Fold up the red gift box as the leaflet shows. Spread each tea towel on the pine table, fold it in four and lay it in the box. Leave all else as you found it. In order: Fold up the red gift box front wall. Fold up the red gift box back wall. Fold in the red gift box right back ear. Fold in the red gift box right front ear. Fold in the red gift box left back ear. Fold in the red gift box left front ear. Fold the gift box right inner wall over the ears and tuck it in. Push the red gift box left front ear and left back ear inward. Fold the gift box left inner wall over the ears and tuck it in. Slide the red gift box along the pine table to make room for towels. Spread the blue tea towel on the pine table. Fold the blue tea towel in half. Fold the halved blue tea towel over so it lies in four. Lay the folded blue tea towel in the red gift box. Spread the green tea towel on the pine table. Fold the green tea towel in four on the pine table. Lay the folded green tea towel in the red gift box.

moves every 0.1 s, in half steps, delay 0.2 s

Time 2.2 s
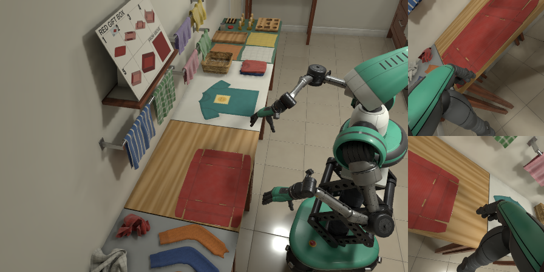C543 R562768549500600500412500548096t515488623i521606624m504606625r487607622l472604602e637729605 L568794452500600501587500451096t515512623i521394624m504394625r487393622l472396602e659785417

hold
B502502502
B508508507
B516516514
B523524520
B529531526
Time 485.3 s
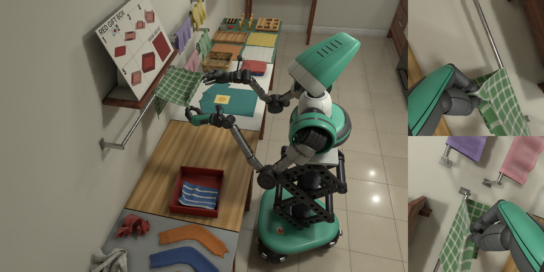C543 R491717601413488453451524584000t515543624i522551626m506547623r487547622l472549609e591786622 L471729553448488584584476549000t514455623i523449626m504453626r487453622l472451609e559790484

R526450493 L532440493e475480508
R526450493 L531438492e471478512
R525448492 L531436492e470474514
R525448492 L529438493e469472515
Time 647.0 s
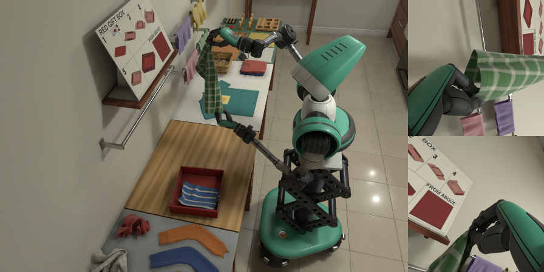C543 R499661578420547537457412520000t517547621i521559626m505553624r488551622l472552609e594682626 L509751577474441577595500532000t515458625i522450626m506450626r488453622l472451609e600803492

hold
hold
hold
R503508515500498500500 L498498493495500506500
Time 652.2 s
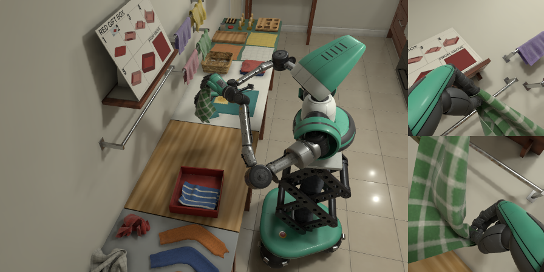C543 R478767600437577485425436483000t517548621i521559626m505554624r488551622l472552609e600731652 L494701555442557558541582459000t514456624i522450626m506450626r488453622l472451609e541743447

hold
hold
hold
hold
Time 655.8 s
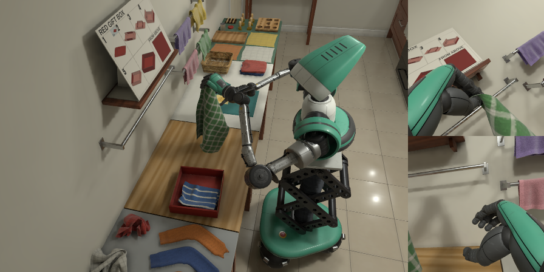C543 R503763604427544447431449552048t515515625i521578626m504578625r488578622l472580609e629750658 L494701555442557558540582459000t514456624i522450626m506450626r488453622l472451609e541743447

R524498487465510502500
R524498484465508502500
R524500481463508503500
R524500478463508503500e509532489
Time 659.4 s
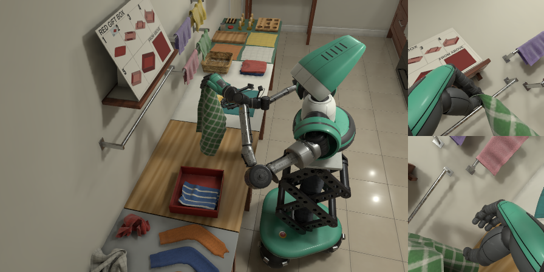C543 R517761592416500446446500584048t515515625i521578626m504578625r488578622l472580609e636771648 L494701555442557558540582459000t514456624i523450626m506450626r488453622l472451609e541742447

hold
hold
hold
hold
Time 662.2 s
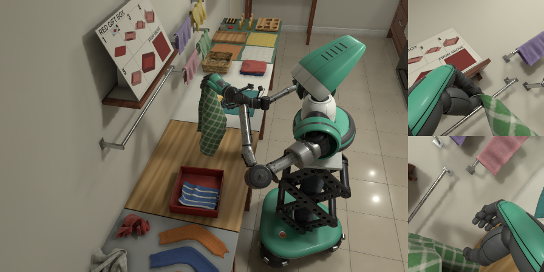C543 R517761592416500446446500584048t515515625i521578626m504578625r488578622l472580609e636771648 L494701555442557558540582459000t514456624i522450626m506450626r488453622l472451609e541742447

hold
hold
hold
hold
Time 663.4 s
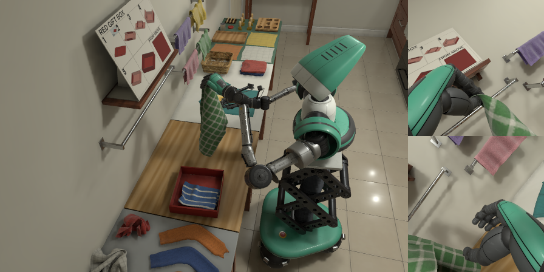C543 R516761594414502448449504586044t515517625i521576626m504577625r488577622l472579609e635773647 L494701555442557558540582459000t514456624i522450626m506450626r488453622l472451609e541742447

R479512522485518474500t501516496i500492498m500497499e472540466
R479514522485518471500t499500500i500500499m500499500e463536466
R482516519483520470500t500496501i500501500
R481516516483520470500i500504501
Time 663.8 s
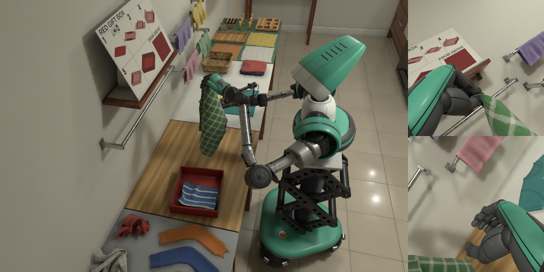C543 R511764598410513458461522590027t516529623i521569624m504573625r488573622l472576609e630781641 L494701555442557558540582459000t514456624i522450626m506450626r488453622l472451609e541742447

R481518513480514470500
R481522510478508471500t500499500
R483522511475504471500
R483522511475504471500e464496493
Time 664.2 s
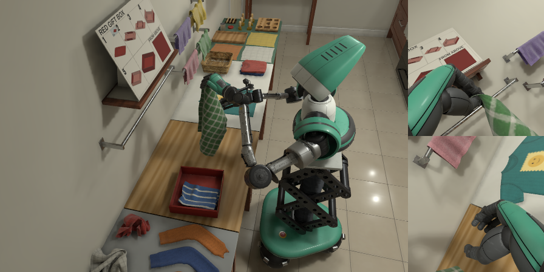C543 R507769601411528464477541588037t515521624i521573625m504573625r488573622l472576609e620784636 L494701555442557558541582459000t514456624i522450626m506450626r488453622l472451609e541743447

R484524510475504471500e464494493
R485522508474504472500
R488520508474502472500
R490516505474498475500
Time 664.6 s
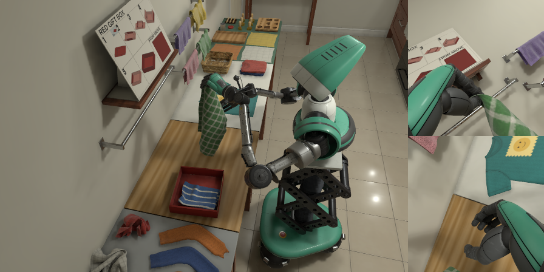C543 R504775603417538460490561579037t515521624i521573625m504573625r488573622l472576609e613783634 L494701555442557558540582459000t514456624i522450626m506450626r488453622l472451609e541742447

R493516502471494478500
R493516499469492481500
R492514494467490483500
R492512491466488484500
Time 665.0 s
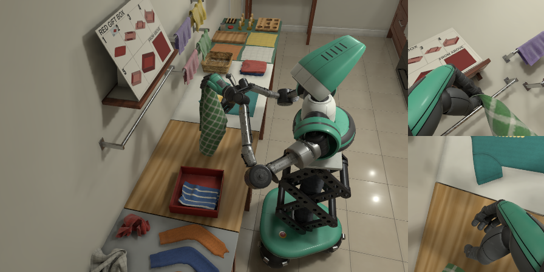C543 R502779603425542448499577564037t515521624i521573625m504573625r488573622l472576609e608783632 L494701555442557558540582459000t514456624i522450626m506450626r488453622l472451609e541743447

R493512489466488484500
R492510488468488486500e486492501
R492508488468488486500e486490504
R493506489468488489500
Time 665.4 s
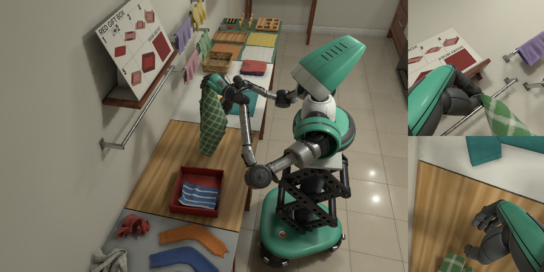C543 R501781600435535433504590543037t515521624i521573625m504573625r488573622l472576609e605783630 L494701555442557558541582459000t514456624i522450626m506450626r488453622l472451609e541743447

R496502489465486494500
R496500486464484499500
R499498483465484502500
R499498483465484502500
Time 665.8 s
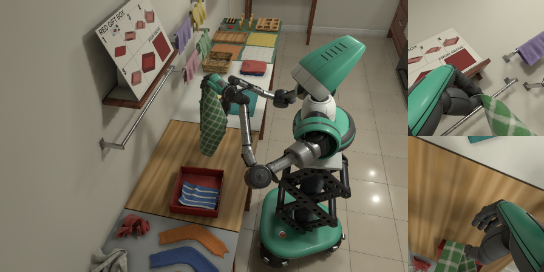C543 R500781597444520419506598520038t515521624i521573625m504573625r488573622l472576609e603783628 L494701555442557558541582459000t514456624i522450626m506450626r488453622l472451609e541743447

R500496484466484500500
R501494483466484500500
R500494482465486502500
R500496484465486502500
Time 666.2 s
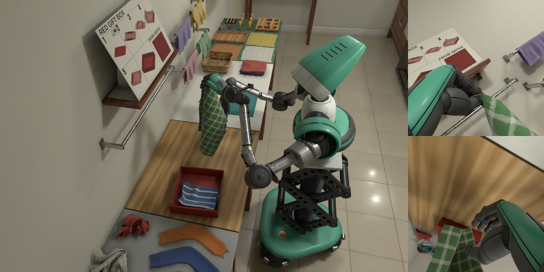C543 R501779593454498411505600495038t515521624i521573625m504573625r488573622l472576609e600785624 L494701555442557558541582459000t514456624i522450626m506450626r488453622l472451609e541743447

R500494484465486504500
R499492486465488510500
R499492486466490513500
R500492487466490513500
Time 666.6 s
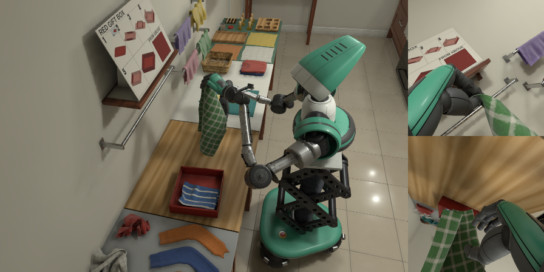C543 R501777589464473411503595470038t515521624i521573625m504573625r488573622l472576609e598786619 L494701555442557558541582459000t514456624i522450626m506450626r488453622l472451609e541743447

R502490486466490513500
R502486486464490514500e490502481
R500484484464490514500e491496495
R498484487466492513500e492494501
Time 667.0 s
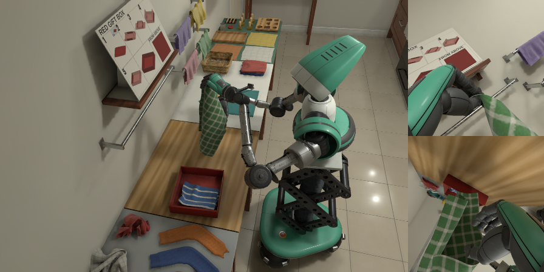C543 R501774587474448419498585447038t515521624i521573625m504573625r488573622l472576609e596788614 L494701555442557558541582459000t514456624i522450626m506450626r488453622l472451609e541743447

R499486492468492510500e488494495
R501486490473492511500e488496493
R502486491479494509500e490496494
R500490494485496506500e493496496
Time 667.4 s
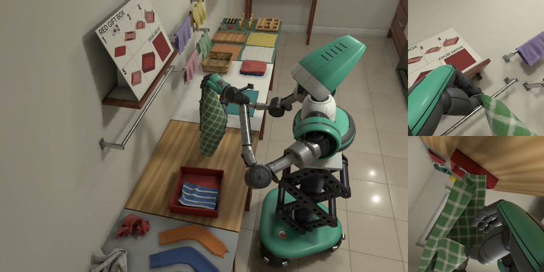C543 R501770585484429432495570428038t515521624i521573625m504573625r488573622l472576609e594786613 L494701555442557558540582459000t514456624i522450626m506450626r488453622l472451609e541743447

R501494498490498502500e496496499
hold
hold
R500500500
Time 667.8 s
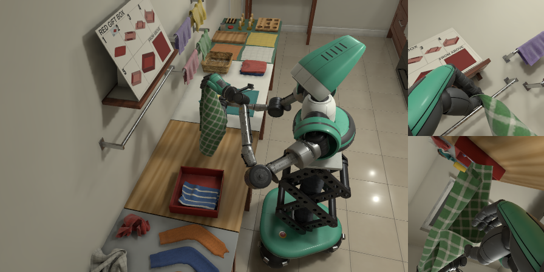C543 R502769585486423437495564423038t515521624i521573625m504573625r488573622l472576609e593786613 L494701555442557558540582459000t514456624i522450626m506450626r488453622l472451609e541742447

hold
hold
hold
hold
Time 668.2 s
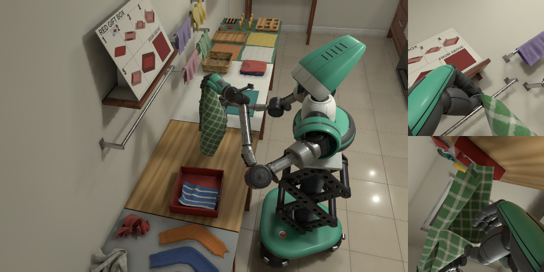C543 R502769585486423437495564423038t515521624i521573625m504573625r488573622l472576609e593786613 L494701555442557558541582459000t514456624i522450626m506450626r488453622l472451609e541742447

hold
hold
hold
hold
R498496490
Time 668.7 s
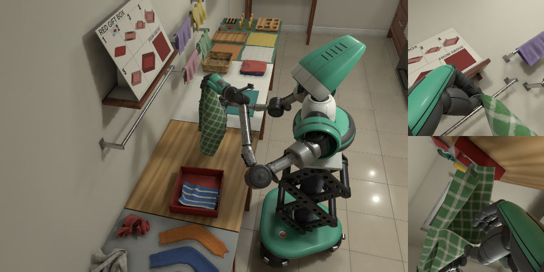C543 R502769585486423437495564423038t515521624i521573625m504573625r488573622l472576609e593786613 L494701555442557558541582459000t514456624i522450626m506450626r488453622l472451609e541742447

R495494481499498502500e497498500
R493490468499496502500e495496503
R491486464497496500500e493494505
R491482461497496500500e493494502
R493480462e491494498
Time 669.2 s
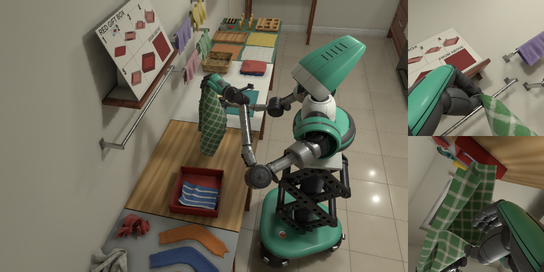C543 R501767580488423438496563423038t515521624i521573625m504573625r488573622l472576609e592785613 L494701555442557558541582459000t514456624i522450626m506450626r488453622l472451609e541743447

R491476464500496500500e491494498
R491470467497498500500e490492502
R492468475497498500500e493494505
R494464482e493494502
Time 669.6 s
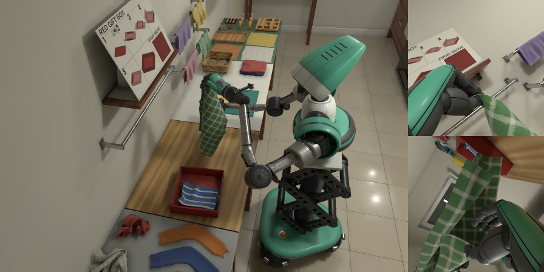C543 R499763572490422438498562422038t515521624i521573625m504573625r488573622l472576609e590784613 L494701555442557558540582459000t514456624i522450626m506450626r488453622l472451609e541743447

R495460488
R496456492
R498466496
R498476499
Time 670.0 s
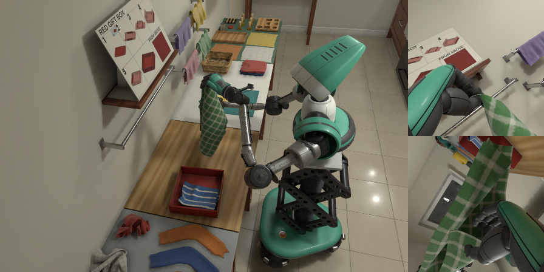C543 R497755568490421439498561421038t515521624i521573625m504573625r488573622l472576609e588782613 L494701555442557558541582459000t514456624i522450626m506450626r488453622l472451609e541743447

R498488499
hold
hold
hold
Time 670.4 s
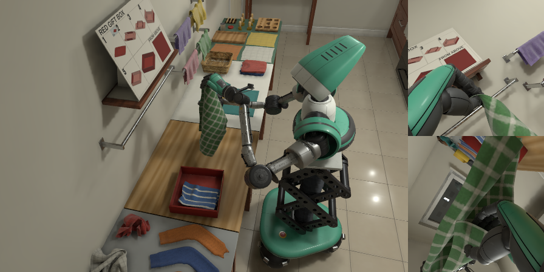C543 R497751568490421439498561421038t515521624i521573625m504573625r488573622l472576609e588782613 L494701555442557558540582459000t514456624i522450626m506450626r488453622l472451609e541743447

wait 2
R499498502t500502500i500499500m500499500r500498500l500498500
R496498502t500505500i500495500m500495500r500495500l500495500
R494498500
R494498500t500505500i500495500m500495500r500495500l500495500
R494498500t500504500i500495500m500495500r500495500l500495500
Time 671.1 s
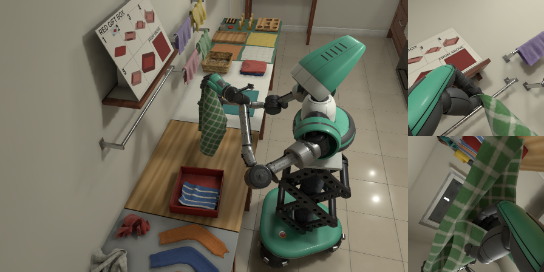C543 R496750568490421439498561421030t515524624i521569625m504569625r488569622l472572609e587781613 L494701555442557558541582459000t514456624i522450626m506450626r488453622l472451609e541743447

R494498500t500504500i500495500m500495500r500495500l500495500
R496498502t500504500i500495500m500495500r500495500l500495500
Rt500504500i500495500m500495500r500495500l500494500
Rt500504500i500495500m500495500r500495500l501494500
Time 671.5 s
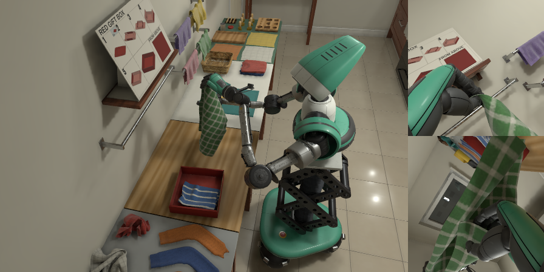C543 R495750568490421439499561421020t515529624i521563625m504563625r488564622l472566609e586780613 L494701555442557558541582459000t514456624i522450626m506450626r488453622l472451609e541743447

Rt499504500i500495500m500495500r500495500l501494500
Rt499504500i500495500m500495500r500495500l500494500
Rt500505500i500495500m500495500r500495500l500495500
Rt500505500i500494500m500495500r500495500l500495500
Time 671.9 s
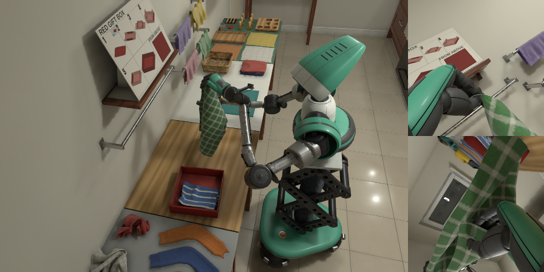C543 R495750568490421439498561421009t515534624i521557626m504557625r488557622l473558609e586780613 L494701555442557558541582459000t514456624i522450626m506450626r488453622l472451609e541743447

Rt500505500i500494500m500495500r500495500l500494500
Rt500505500i500494499m500495500r500495500l500494500
Rt500505500i500494499m500495500r500495500
Rt500507499m500495499r500495500
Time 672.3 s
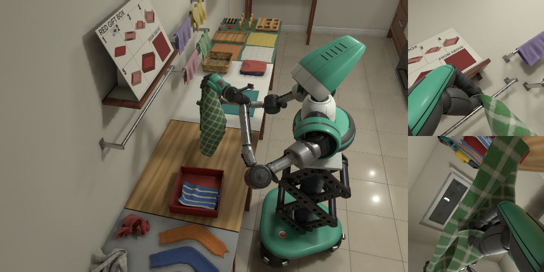C543 R495750568490421439498561421000t515538625i521552626m504552626r488551622l472551610e586780613 L494701555442557558541582459000t514456624i522450626m506450626r488453622l472451609e541743447

Rt500507499m500496499
Rt502521493i499489496m500494497
Rt505536482i498481491m501490494
Rt507547471i496474486m502486491
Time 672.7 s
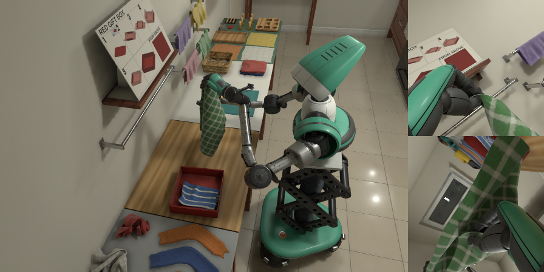C543 R495750568490421439498561421000t514538626i522550626m504550626r488547622l472549609e586780613 L494701555442557558541582459000t514456624i522450626m506450626r488453622l472451609e541743447

Rm502486492
hold
Rt508544473
hold
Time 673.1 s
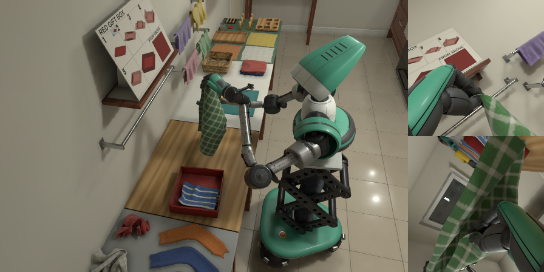C543 R495750568490421439498561421000t514542624i522550626m503550626r488546622l472549609e586780613 L494701555442557558541582459000t514456624i522450626m506450626r488453622l472451609e541743447

hold
hold
hold
hold
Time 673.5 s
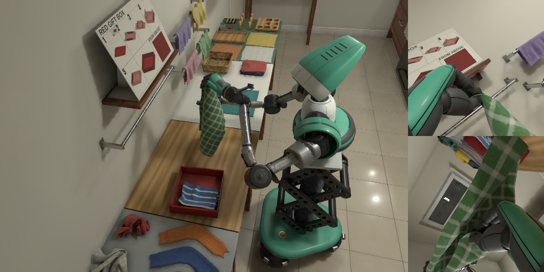C543 R495750568490421439498561421000t514542624i522550626m503550626r488546622l472549609e586780613 L494701555442557558541582459000t514456624i522450626m506450626r488453622l472451609e541743447

hold
hold
hold
hold
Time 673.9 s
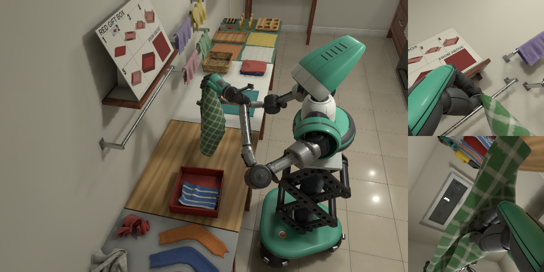C543 R495750568490421439498561421000t514542624i522550626m503550626r488546622l472549609e586780613 L494701555442557558541582459000t514456624i522450626m506450626r488453622l472451609e541743447

hold
hold
hold
hold
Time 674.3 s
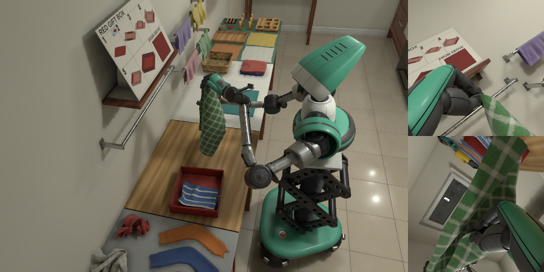C543 R495750568490421439498561421000t514542624i522550626m503550626r488546622l472549609e586780613 L494701555442557558541582459000t514456624i522450626m506450626r488453622l472451609e541743447

R499496507506504502500 L494500500500498500500
R500494516512508507500 L489500501500496500500
R501490524518512513500 L486500501498494499500
R500488528521516515500 L483502501498492499500
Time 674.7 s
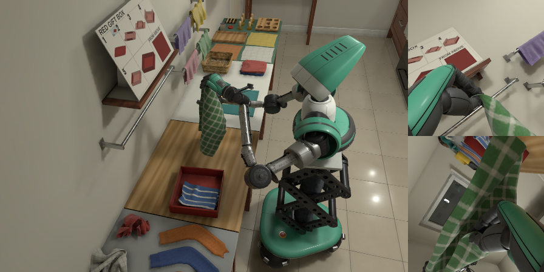C543 R495750570490424436495564424000t514542624i522550626m503550626r488546622l472549609e587780614 L493701555442557557541582460000t514456624i522450626m506450626r488453622l472451609e540743448

R497484531526518516500 L479502503500490500500
R497484534527520518500 L476504501500490500500
R494482535527520518500 L474504499498490499500
R496484533527520518500 L476504501497490500500
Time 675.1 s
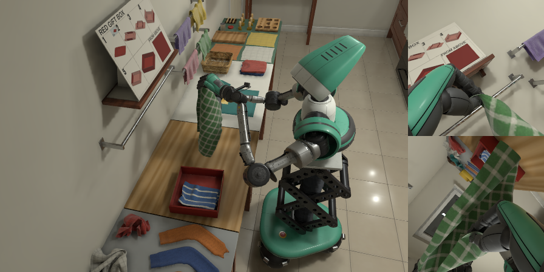C543 R494747576490435425477575438000t514542624i522550626m503550626r488546622l472549609e589778621 L488702555438558553544581462000t514456624i522450626m506450626r488453622l472451609e539743450

R494480532528520516500t508543473 L475504502497488500500
R494482532528520516500 L475506502498488499500
R494480532527520518500 L477506502500490497500
R493480530529520519500 L474510499500490497500
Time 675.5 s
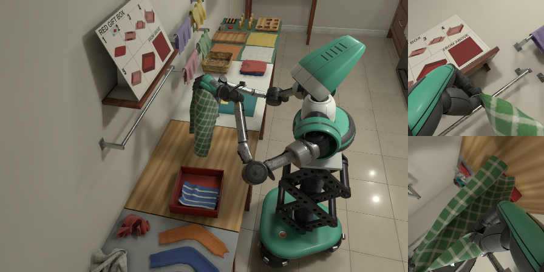C543 R493744582485449415460582458000t514542624i522550625m503550626r488546622l472549609e592775628 L483703555435559548548581465000t514456624i522450626m506450626r488453622l472451609e538743454

R491480529529520519500 L474510499498490499500
R491480526527520518500 L474512499498490499500
R490478528527520518500 L476514501497490497500
R491476529527520518500 L475516502497490497500
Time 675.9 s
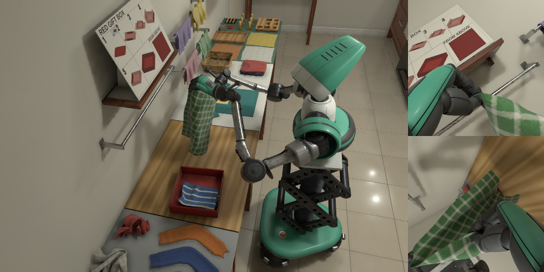C543 R490741588478465409444581482000t513542624i522549625m503550626r488546622l472549609e594772633 L477705555433561543551580468000t514456624i522450626m506450626r488453622l472451609e537743456

R491476529527520518500 L476514503498492499500
R490476528527520518500 L475516502500490497500
R488474527527520518500 L476516501498490496500
R485474527527522518500 L476516501497490497500
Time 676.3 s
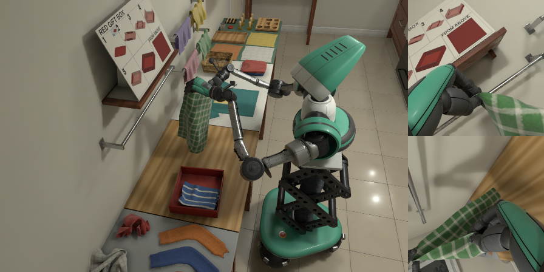C543 R488736594469480407433574506000t513542624i522549625m503550626r488546622l472549609e596769637 L471709555431563537555578470000t514456624i523449626m506450626r488453622l472451609e536744460

R485474524529522519500 L476514503498492499500
R485476524530520517500 L476514503500492497500e497496513
R485478521528520516500 L476514503500492497500
R480478520527520518500 L476512503498492499500
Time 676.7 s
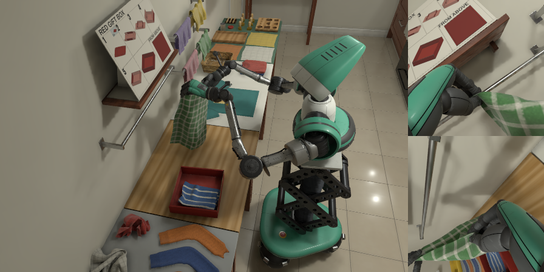C543 R484732600457494410427561531000t513542624i522549625m503550626r488546622l472549609e597765640 L466712555431565532559576473000t514456624i523449626m506450626r488453622l472451609e535744463

R480482514527520518500 L476516506497492497500
R478484513527520518500 L476514506500492497500
R475486511527520518500 L476514503500492497500
R474488509529520519500i496476487 L476514503500494497500
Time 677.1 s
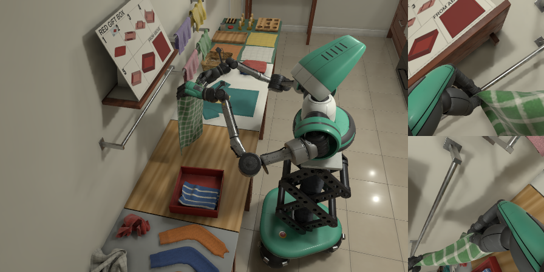C543 R479728603444505417426543552000t513542624i522549625m503550626r488546622l472549609e596763641 L461715556430566528561575476000t514455624i523449626m506450626r488453622l472451609e534744466

R471490510529522519500 L476514503498494499500
R470490511527522518500 L476514503498492499500
R468492510527520518500 L476514506500492497500
R467492509527520518500e482502485 L476516506500492497500
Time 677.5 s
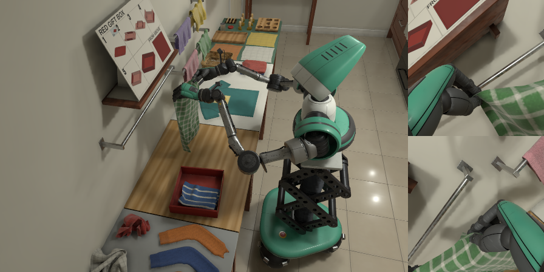C543 R473727606431512428431521570000t513542624i522548625m503550626r488546622l472549609e593762640 L455719557430567524564574478000t514455624i523449626m506450626r488453622l472451609e534745470

R468494507526520516500e482502485 L479514506498494499500
R472496508521516515500 L483512504498494499500
R478498505517512511500 L487508502
R483498504512510507500 L492506504500496497500
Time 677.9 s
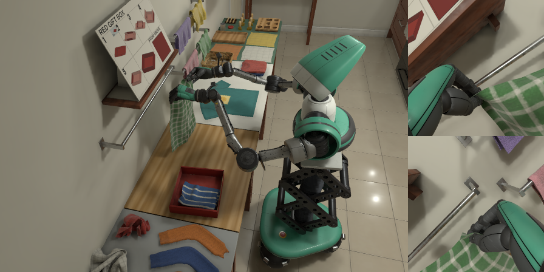C543 R465726608421515440440499580000t513542624i522548625m503550626r488546622l472549609e590762636 L451722558430569520566573481000t514455624i523449626m506450626r488453622l472451609e533745473

R492498501506506505500
L500500500
R502500501
hold
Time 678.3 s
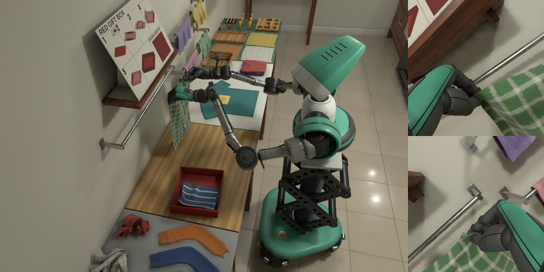C543 R463726609418515445443492582000t513542624i522548625m503550626r488546622l472549609e588763634 L450723558431570519567572482000t514455624i523449626m506450626r488453622l472451609e533744475

hold
hold
hold
hold
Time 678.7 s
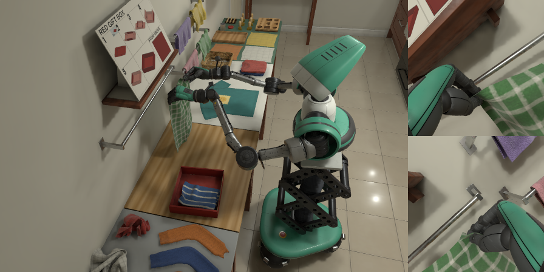C543 R463725609418515445443493582000t513542624i522548625m503550626r488546622l472549609e588763634 L450723558431570519567572482000t514455624i523449626m506450626r488453622l472451609e533745475

hold
hold
hold
hold
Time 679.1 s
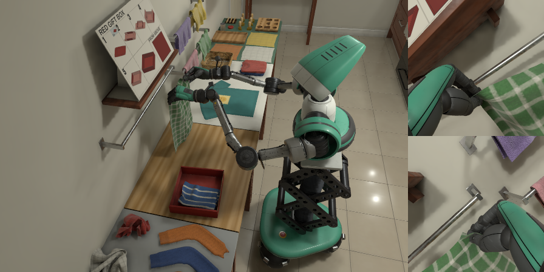C543 R463726609418515445443493582000t513542624i522548625m503550626r488546622l472549609e588763634 L450723558431570519567572482000t514455624i523449626m506450626r488453622l472451609e533745475

hold
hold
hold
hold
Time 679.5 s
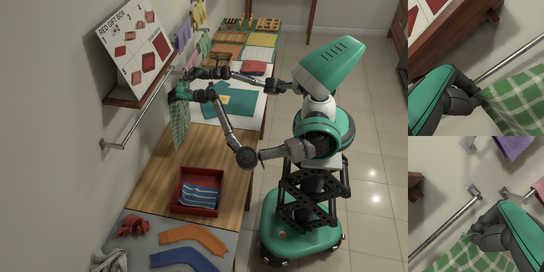C543 R463726609418515445443493582000t513542624i522548625m503550626r488546622l472549609e588763634 L450723558431570519567572482000t514455624i523449626m506450626r488453622l472451609e533745475

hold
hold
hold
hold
